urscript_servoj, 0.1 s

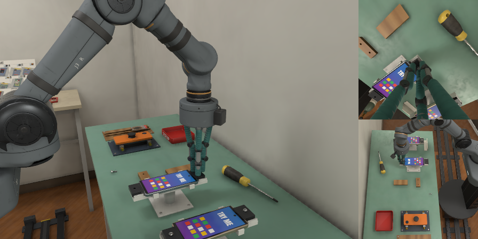R joints 26 -26 35 97 -15 57 75, 589 -69 934, -1 0 -100, 100 0 -1, 14. Torso joints 768. Base. Camera 241 -630 1307, 44 84 -33, 88 -47 -2
servoj([0.4497, -0.4488, 0.6152, 1.6920, -0.2653, 0.9867, 1.3057])
rq_move(227)
set_torso([0.768])
set_base([0.000, 0.000, 0.0000])

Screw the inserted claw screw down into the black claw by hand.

servoj([0.5391, -0.5697, 0.6422, 1.6499, -0.2771, 1.0069, 0.8150])
set_torso([0.769])
set_base([0.000, 0.000, -0.0002])
